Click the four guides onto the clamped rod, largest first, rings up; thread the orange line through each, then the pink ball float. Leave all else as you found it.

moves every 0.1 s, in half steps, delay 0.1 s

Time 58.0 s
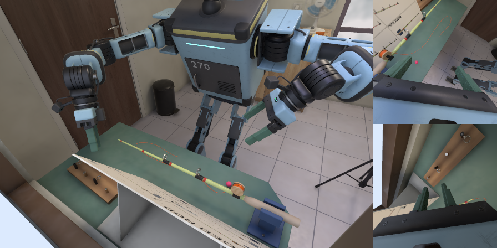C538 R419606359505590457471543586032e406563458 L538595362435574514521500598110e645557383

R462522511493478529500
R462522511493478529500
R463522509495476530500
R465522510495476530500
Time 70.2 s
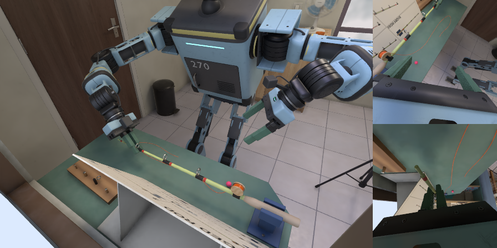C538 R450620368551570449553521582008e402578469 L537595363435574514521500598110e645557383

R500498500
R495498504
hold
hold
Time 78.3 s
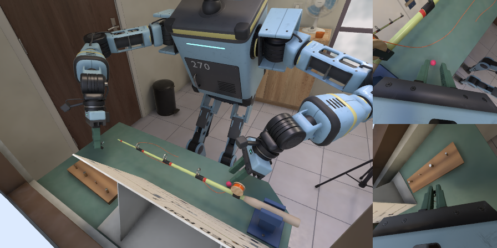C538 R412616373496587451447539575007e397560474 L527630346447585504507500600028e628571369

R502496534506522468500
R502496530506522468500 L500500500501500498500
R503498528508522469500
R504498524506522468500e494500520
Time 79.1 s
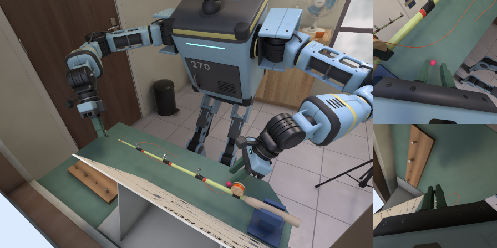C538 R414615385523587456495546589007e394562486 L527630346447585504507500600028e628571368

R507502507506522468500
R507504507506522468500
R507504504505522470500
R507506504506522468500
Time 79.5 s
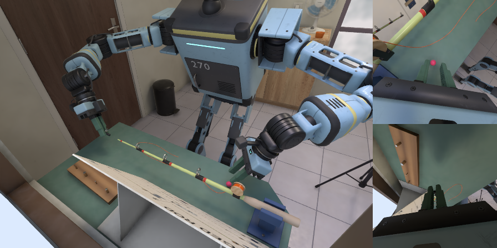C538 R415616387536582455520540589007e393565488 L527630346447585504507500600028e628571368

R508504503506522468500
R509504501506522468500
R513506499505520470500
R523512491502516478500
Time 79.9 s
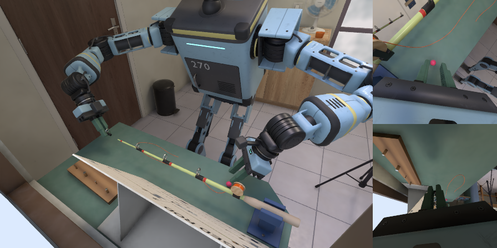C538 R417616388547574452543529586007e393569491 L527630346447585504507500600028e628571368

R533514483501510487500
R525510487502504494500
hold
R500500500
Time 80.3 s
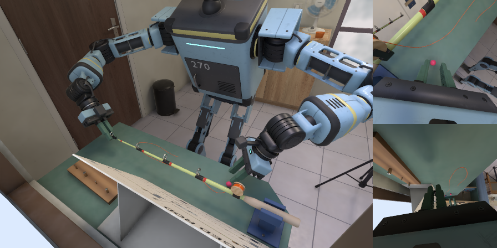C538 R422619385551569449553521582007e394571490 L527630346447585504507500600028e628571368

hold
R501500498
R506500494
R511500490
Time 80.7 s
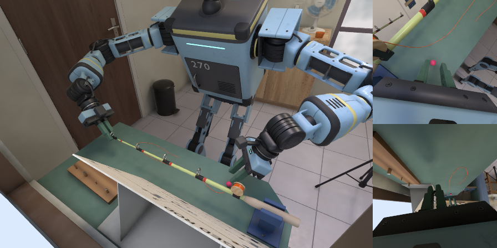C538 R422619385551569449553521582007e394571490 L527630346447585504507500600028e628571368

R513500492
R512500493
R510500495
R510500492
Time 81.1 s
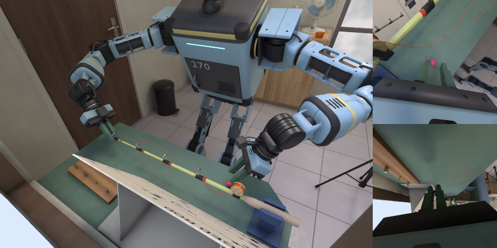C538 R424619384551569449553521582007e394572488 L527630346447585504507500600028e628571368

hold
R501500498
R500500500
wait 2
R505500496
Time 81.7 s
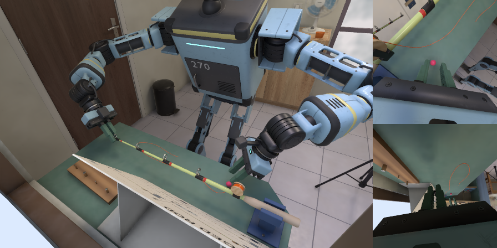C538 R426619383551569449553521582007e395572487 L527630346447585504507500600028e628571368

R512500493
R515500491
R515500491
R520500487
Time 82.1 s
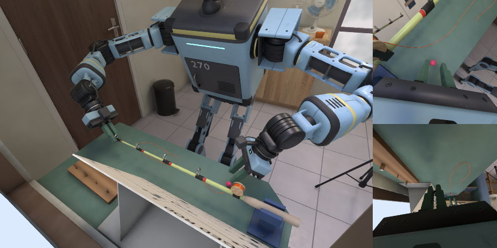C538 R427619382551569449553521582007e395572486 L527630346447585504508500600028e628571368

R525500483
R524500485
hold
hold
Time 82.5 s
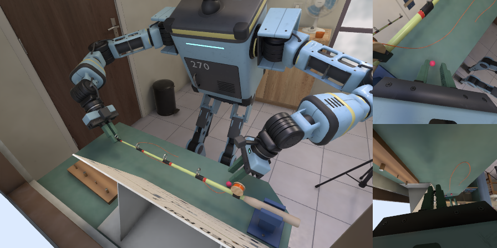C538 R427619382550570449553521582008e395571486 L526629346447585504508500600028e628571368

R517500489
R509500494
R501500498
R496498502
R496498502
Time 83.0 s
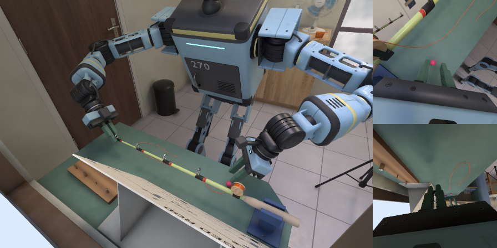C538 R427619382551570449553521582007e395572486 L527630346447585504507500600028e628571368

R496498502
hold
hold
R497498501500500500525 L493516500
R500500500 L486532500
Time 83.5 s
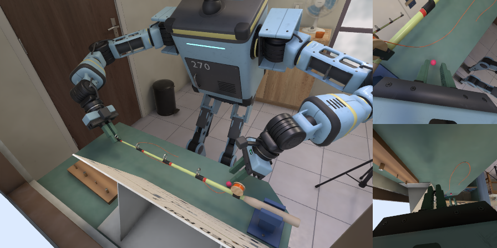C538 R427619382551569449553521582007e395572486 L527630346447585504507500600028e628571368

L484536499
R500496500 L487528499e487504491
R493478503 L490522501e490504493
R483460511 L493514500
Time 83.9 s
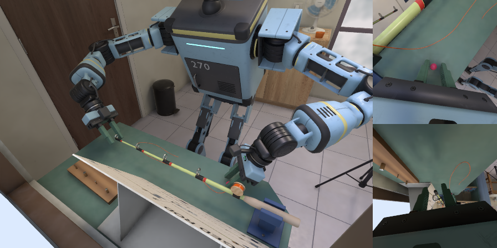C538 R427618382551569449553521582032e395572486 L524637346447585504507500600028e625574367

R466448519 L496510502
R449446524
R432458528e493478529
R427476529e495484523
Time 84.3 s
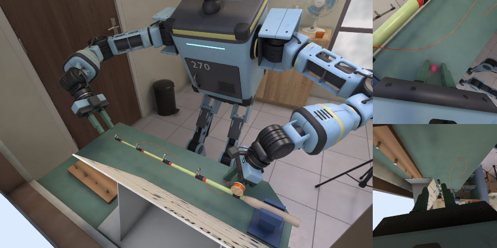C538 R418608387551569449553521582032e393568490 L523638346447585504507500600028e624575366

R437484524
R455490518
R476494508
hold
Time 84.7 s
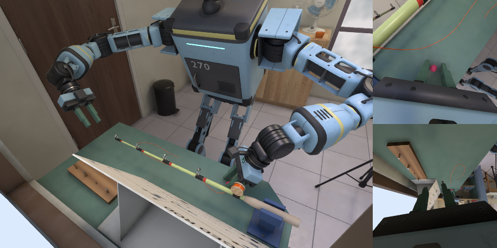C538 R406604391551569449553521582032e392565495 L523639346447585504507500600028e624575366

R500500500
L501500498500500500483
hold
hold
